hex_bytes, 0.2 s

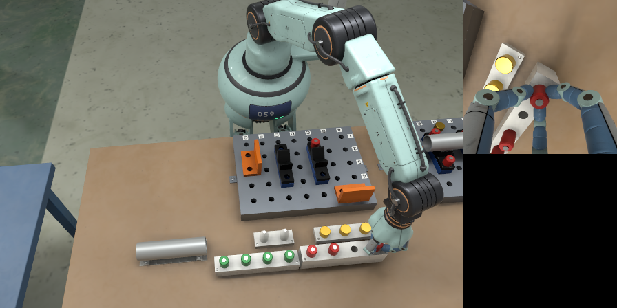R 338 889 359, 0 100 0, 10 0 -99, 18, tips 0 -18 145, 15 9 144, -14 8 144. Base. Camera 961, -2 81 59, 100 3 0

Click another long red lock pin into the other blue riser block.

7FF7FF7D4800800800F908008137FA800800800800800800800800800
